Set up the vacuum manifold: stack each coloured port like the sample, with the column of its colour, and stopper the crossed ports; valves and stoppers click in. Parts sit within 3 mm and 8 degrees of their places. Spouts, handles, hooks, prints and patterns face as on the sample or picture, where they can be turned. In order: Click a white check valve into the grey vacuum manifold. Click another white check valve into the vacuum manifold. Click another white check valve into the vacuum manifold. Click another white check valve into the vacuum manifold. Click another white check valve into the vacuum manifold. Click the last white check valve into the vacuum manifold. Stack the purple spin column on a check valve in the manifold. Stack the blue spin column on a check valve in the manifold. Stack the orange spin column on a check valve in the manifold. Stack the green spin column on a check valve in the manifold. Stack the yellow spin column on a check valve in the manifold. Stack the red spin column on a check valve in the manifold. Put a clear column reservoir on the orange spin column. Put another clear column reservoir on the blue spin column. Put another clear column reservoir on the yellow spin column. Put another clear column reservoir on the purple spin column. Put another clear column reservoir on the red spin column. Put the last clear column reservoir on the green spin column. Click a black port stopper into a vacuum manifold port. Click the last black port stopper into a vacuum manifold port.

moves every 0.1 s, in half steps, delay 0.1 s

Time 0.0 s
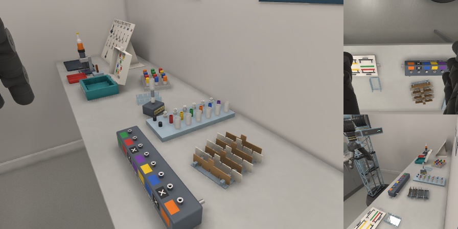C530 R459523285500600500457500590152t500408676i530590678m500590678r470590678e412349295

hold
B505500500
B517500500
B534500500
B547500500
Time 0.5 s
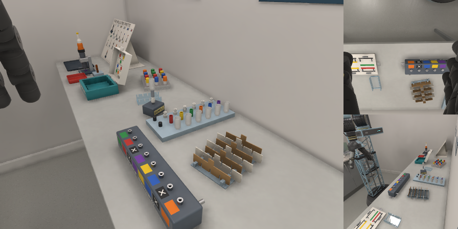C530 R462523287501600500457500590152t500408676i530590678m500590678r470590678e414349296

B554500500
B554500500
B547500500
B534500500
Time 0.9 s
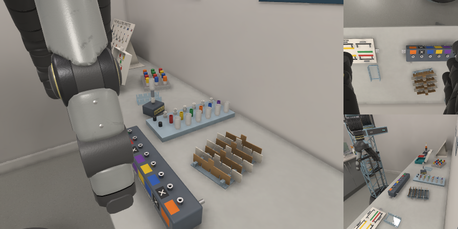C530 R483523297500600500457500590152t500408676i530590678m500590678r470590678e433349305

B518500500
hold
hold
hold
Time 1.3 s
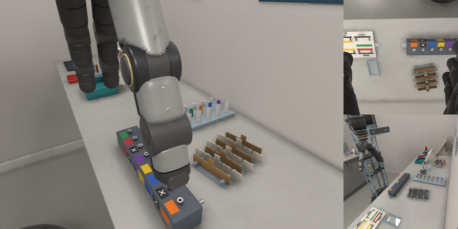C530 R488523299500600500457500590152t500408676i530590678m500590678r470590678e441349309

hold
hold
hold
hold
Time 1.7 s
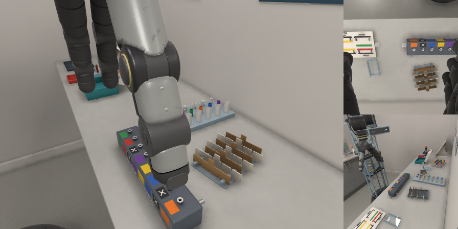C530 R489523299500600500457500590152t500408676i530590678m500590678r470590678e441349309

Ri500504498r500504498
Ri500515493r500515493
Ri500524487r500524487
Ri500528483r500528483
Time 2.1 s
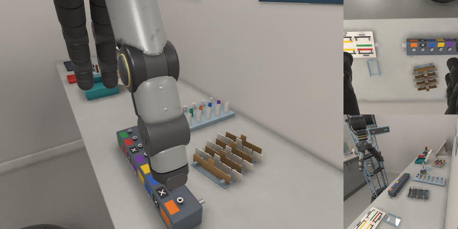C530 R489523299500600500457500590152t500408676i530599674m500590678r470599674e441349309

Ri500521485r500521485
hold
hold
hold
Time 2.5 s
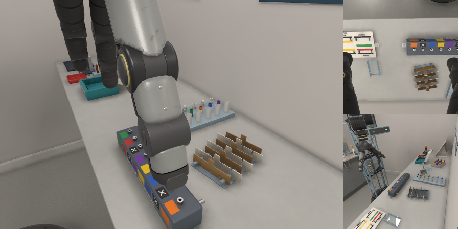C530 R488523299500600500457500590152t500407676i530623658m500590678r470623658e441349309

R501504515500502500500t500501500m500499500
R501510529500504500500t500504500m500496500
R504518550500508500500t500508500m500493500
R504526567500512500500t500510500m500491500
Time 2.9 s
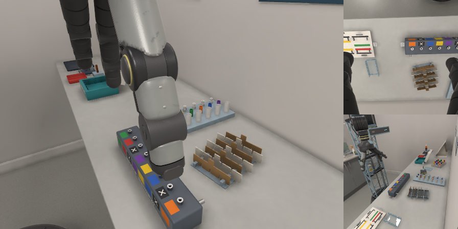C530 R489525303500600500459500591152t500410676i530624657m500587679r470624657e442349311

R504532585500516500500t500511500m500490500
R505536596500518500500t500509499m500489499
R506536602500520500500t500507499m500490499
R507536605502524500500t500506499m500490499
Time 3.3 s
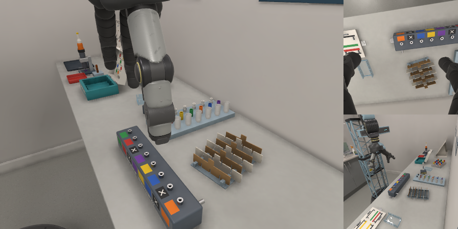C530 R490531321500600500470500595128t500422676i530624657m500574678r470624657e450353323

R507536605502526499500t500506500m500490500
R508536603502526499500t500507500m500489500
R505536604500526500500t500508500m500489500
R507536605500526500500t500509500m500489500
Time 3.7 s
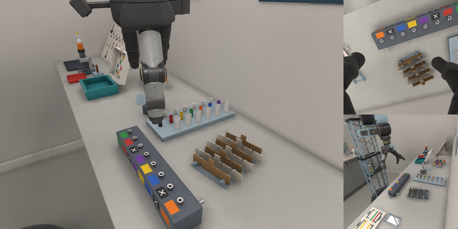C530 R491539343501600502489498599109t500429676i530624657m500561678r470624657e457358339

R505536604502526500500t500509500m500489500
R506536602502528499500t500509500m500488500
R506534602502528499500t500509500m500488500
R507536605502528499500t500509500m500488500
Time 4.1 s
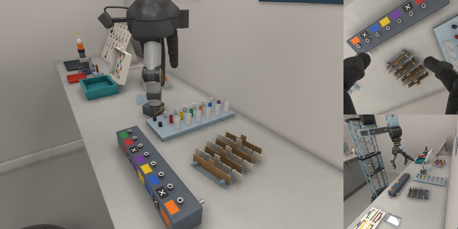C530 R492547365501600502509498600086t500439676i530624657m500548678r470624657e462365358

R507536605502526499500t500509500m500488500
R508534603502526499500t500509500m500488500e499536595
R505534604502524500500t500510500m500488500e495536598
R505534606500524500500t500511500m500489500e492540593
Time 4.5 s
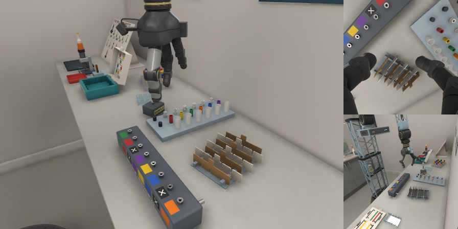C530 R494554386501600503529496596062t500448676i530624657m500533678r470624657e463372376

R507536605500522498500t500511500m500489500e489540586
R508536601502520499500t500512500m500495500e485542585
R506536594502516499500t500512500m500495500e485542579
R506534586500514498500t500512500
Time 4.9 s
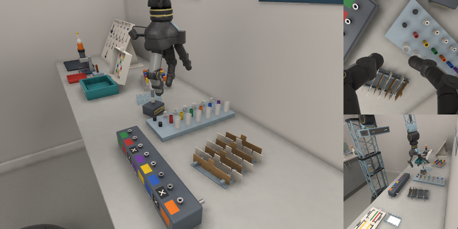C530 R495562408501600503543496590039t500461676i530624657m500523678r470624657e460381396

R503534565t500512500
R502530542m500499500
R502520517502502500500t500508497i500498502m500486495r500498502
R501506504t500501500i500501499m500499500r500501499
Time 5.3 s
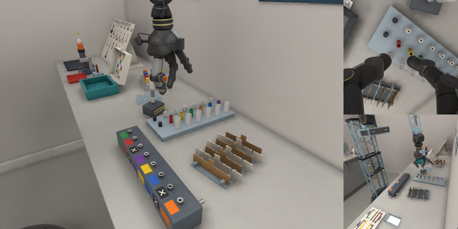C530 R495568420502600503548496588024t500473676i530624657m500520678r470624657e457389408

Rt500503500m500502501
R498498500500498498500t500506499i500499500m500495499r500499500
Rt500516494i500497503m500478490r500497503
Rt500501501i500503497m500503501r500503497
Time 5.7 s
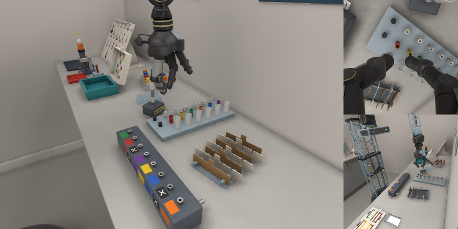C530 R495569420502600504548496588013t500478675i530621660m500514676r470621660e458390408

R500502500t500497502
R498516508i500504496r500504496
R496532517
R492542525
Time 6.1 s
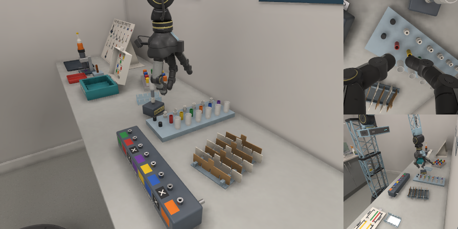C530 R495571421502600504548496588017t500479676i530624657m500519678r470624657e458391408

R491544527
R491544527
R492542523
R494538517
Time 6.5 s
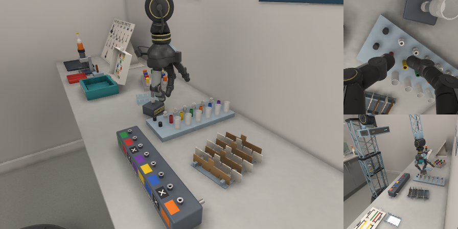C530 R493580427502600504548496588018t500478676i530624657m500520678r470624657e459400413

R496532509
R499518504
R500508500
hold
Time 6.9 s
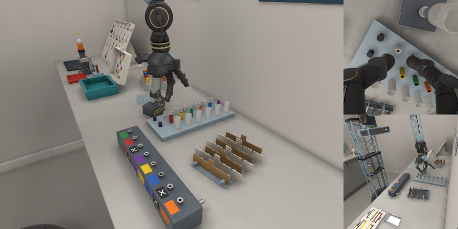C530 R493586429502600504548496588018t500478676i530624657m500520678r470624657e459406415

hold
R499516496
R499534494
R499546496
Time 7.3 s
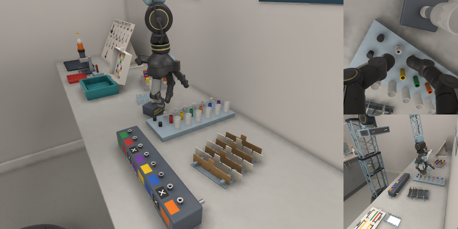C530 R492588428502600504548496588018t500478676i530624657m500520678r470624657e460407415

R500544498
R500536500
R500526498
R500512500
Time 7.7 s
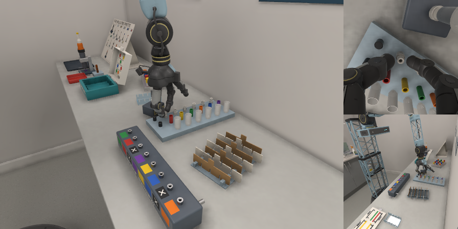C530 R493596428502600504548496588018t500478676i530624657m500520678r470624657e462415414

hold
hold
hold
R502502499t500502500m500498500
Rt500505500m500495500
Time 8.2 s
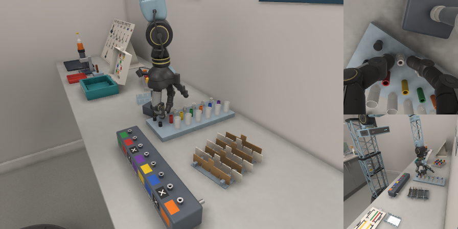C530 R492597428502600504548496588018t500478676i530624657m500520678r470624657e462417414

hold
Rt500505500m500495500
Rt500502499m500497499
R500498500t500506498i500496503m500490496r500496503
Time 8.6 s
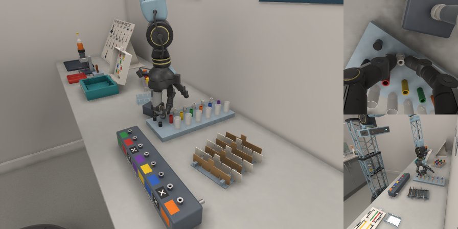C530 R493597428502600504548496588010t500482676i530624657m500516678r470624657e462417414

R500486500t500510495i500493506m500483492r500493506
R499472498t500513495i500492506m500480491r500492506
R497462489t500512495i500492506m500482492r500492506
R494458474t500512495i500492506m500481492r500492506
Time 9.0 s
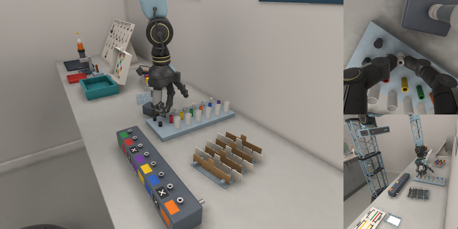C530 R493595428502600504548495588007t500483675i530619662m500513677r470619662e462414414

R488458448i500492505r500492505
R486462422t500508497i500492505m500487495r500492505
R485468402t500505498i500492505m500493497r500492505
R489470394i500492505m500491497r500492505
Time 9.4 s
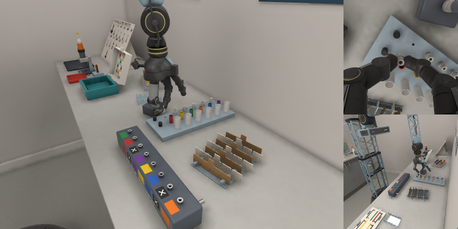C530 R491586418503600504548495588007t500484675i530609668m500513677r470609668e465405405

R492474391t500507498i500492504m500489496r500492504
R496476390t500508497i500492504m500486495r500492504
R501478389t500510496i500493504m500484493r500493504
R504478390t500511495m500483492
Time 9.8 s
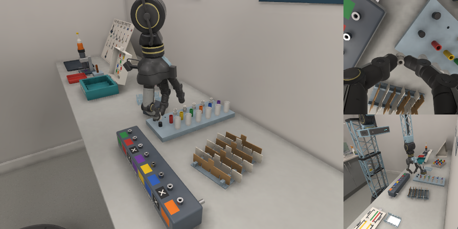C530 R489581395503600504548495588007t500483675i530599673m500514678r470599673e471397385

R505478388t500513495m500481491
R509478389500500502500t500512495
R513480390
R517482391
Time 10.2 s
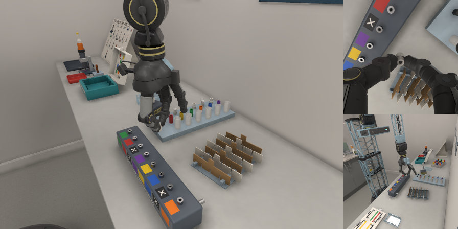C530 R491576372503600504548495588006t500484675i530595676m500513677r470595676e475392364

R519482391
R523484390
R527486391
R530490394
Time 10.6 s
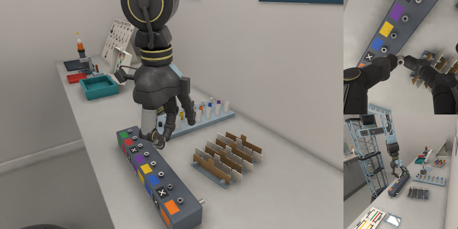C530 R495572350502600504548495588006t500484675i530595676m500513677r470595676e475389344

R531498407e495504435
R530506421t500511496i500499500m500483493r500499500e498512450
R521512448t500509497m500485494
R514516468t500505498i500499500m500492497r500499500
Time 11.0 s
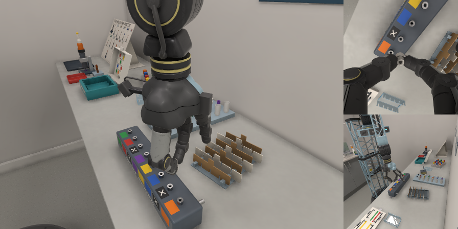C530 R501572330502600504548495588006t500484675i530595676m500513678r470595676e474390329

R507512489
Rm500492497
Ri500501500r500501500
hold
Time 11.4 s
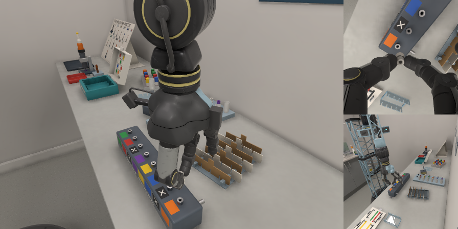C530 R503574326502600504548496588007t500483676i530594677m500514678r470594677e474393326

R498502500
R499510498502500500500
R499518498
R497524495502500499500
